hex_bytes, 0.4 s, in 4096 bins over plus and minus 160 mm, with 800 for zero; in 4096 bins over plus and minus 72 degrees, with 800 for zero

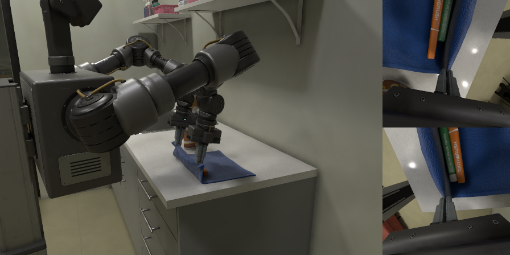R 21 400 1026, -20 98 -7, 91 21 36, 4. L -62 400 1235, -20 98 -8, -91 -21 -36, 4. Base. Camera 1392, 0 26 97, 100 2 0

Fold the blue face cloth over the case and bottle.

7FBA7081F89E8077FEFA880058981F75B7FD7FDFB3800800800
